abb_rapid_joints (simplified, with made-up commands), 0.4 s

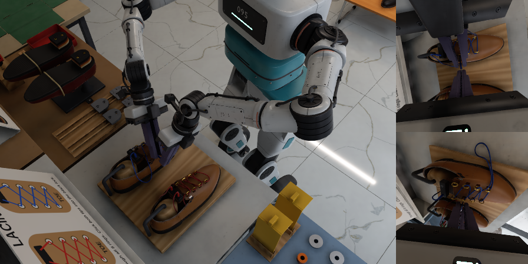R joints 80 16 -86 81 84 -54 137, 548 98 116, 20 55 -81, -92 -18 -35, 12. L joints 107 38 -117 106 79 -54 -9, 541 136 115, 38 -14 -91, -92 -18 -36, 2. Torso joints 357. Base. Camera 737 680 1071, -29 -49 -82, -82 57 -4
T_ROB_R: MoveAbsJ [80.0,15.9,-85.9,81.0,84.0,-53.9,136.7], v10, fine, tool0;
T_ROB_R: g_MoveTo 12.4;
T_ROB_L: MoveAbsJ [107.1,38.0,-117.3,106.0,78.9,-54.3,-8.6], v10, fine, tool0;
T_ROB_L: g_MoveTo 1.9;
Set_torso [357.2];
Set_base [0.0,0.0,0.0];

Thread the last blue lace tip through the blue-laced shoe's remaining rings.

T_ROB_R: MoveAbsJ [78.4,16.3,-85.2,80.2,84.8,-52.3,134.1], v20, fine, tool0;
T_ROB_L: MoveAbsJ [107.9,35.8,-117.5,105.4,79.1,-57.4,-6.9], v30, fine, tool0;
T_ROB_L: g_MoveTo 0.0;
